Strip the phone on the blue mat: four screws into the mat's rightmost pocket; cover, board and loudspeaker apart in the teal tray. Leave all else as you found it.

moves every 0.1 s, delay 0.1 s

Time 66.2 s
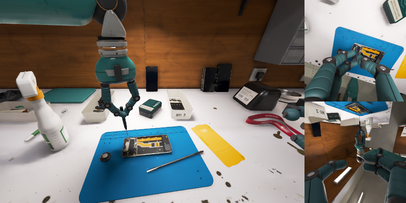C528 R553528287413500549451500413033t500474630i512525631m488524631e620518186 L478542318500600500597500525000t500509645i512493647m488501644e410482286 E499529

L500500503500555500500
L500500503500556500500
L501500504500556500500
L502500504499555500500
L503500503499556500500
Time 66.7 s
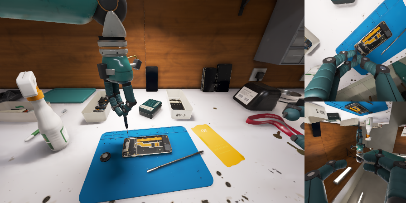C528 R553528287413500549451500413033t500474630i512525631m488524631e620518186 L478542320500600500571500430000t500509645i512493647m488501644e410479287 E499529

L503499502500556500500
L503500501500555500500
L503500500500555500500
L504500501499556500500
L504500500499556500500
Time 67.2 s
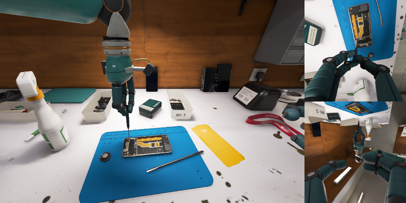C528 R553528287413500549451500413033t500474630i512525631m488524631e620518186 L480543321500600500476500403000t500509645i512493647m488501644e412477288 E499529

L504500499499552500500
L502500498500533500500
L500501499
hold
hold
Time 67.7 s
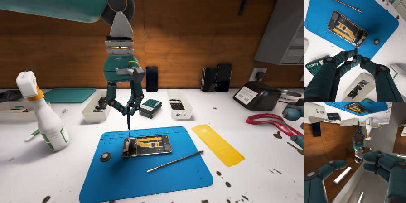C528 R553528287413500549451500413033t500474630i512525631m488524631e620518186 L481543320500600500418499443000t500509645i512493647m488501644e414475288 E499529

hold
L500501500
L499503500
L499504500
L499503500
L500502500
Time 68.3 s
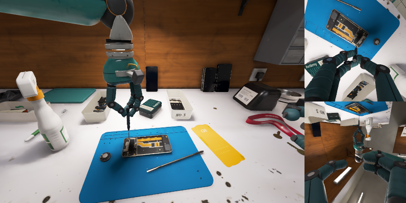C528 R553528287413500549451500413033t500474630i512525631m488524631e620518186 L481544320499600500418499442000t500509645i512493647m488501644e414476288 E499529

L500502500
L500502500
L500503500
L500500500
hold
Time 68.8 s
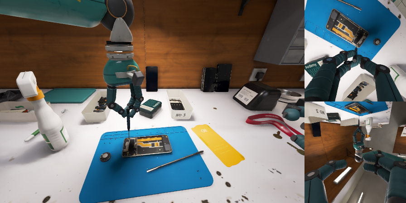C528 R553528287413500549451500413033t500474630i512525631m488524631e620518186 L481545321500600500418499442000t500509645i512493647m488501644e414476288 E499529

hold
hold
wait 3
L500498500
hold
L500500500
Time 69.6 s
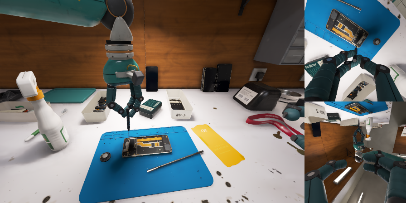C528 R553528287413500549451500413033t500474630i512525631m488524631e620518186 L481544320499600499418499442000t500509645i512493647m488502644e414476288 E499529

L500502500
L500503500
hold
L500500500
hold
